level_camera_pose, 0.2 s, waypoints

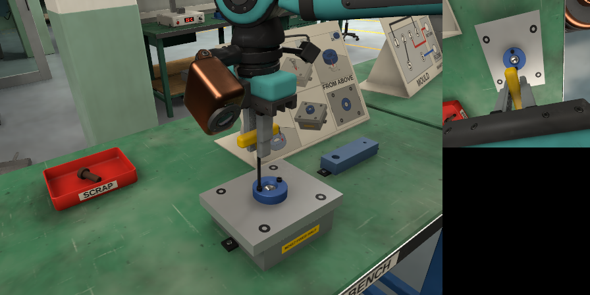R 41 249 451, 1 100 0, 58 0 -82, 15. Camera 422, -3 48 88, 100 7 0
R510562363501600500558500418015

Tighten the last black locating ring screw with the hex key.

R510562363500600500461500408000
